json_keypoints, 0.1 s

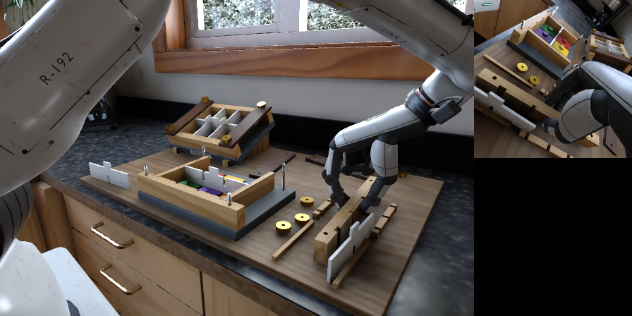R 598 -159 54, -1 3 -100, -12 99 4, 16, tips 21 47 176, 34 84 178, 9 84 177, -14 57 88, -30 57 79. Base. Camera 76 -392 334, 65 68 -33, 72 -70 -3
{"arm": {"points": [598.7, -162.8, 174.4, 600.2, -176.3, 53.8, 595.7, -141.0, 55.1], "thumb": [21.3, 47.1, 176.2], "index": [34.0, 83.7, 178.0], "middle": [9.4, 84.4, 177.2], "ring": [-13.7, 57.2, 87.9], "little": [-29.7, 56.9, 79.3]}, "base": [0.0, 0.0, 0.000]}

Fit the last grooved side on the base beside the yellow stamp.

{"arm": {"points": [599.4, -161.4, 197.4, 599.7, -167.5, 77.1, 597.3, -146.7, 77.9], "thumb": [25.4, 82.8, 161.9], "index": [30.1, 64.8, 171.0], "middle": [8.0, 67.5, 169.3], "ring": [-13.7, 58.2, 83.9], "little": [-29.7, 57.9, 76.3]}, "base": [-0.1, -0.2, 0.000]}
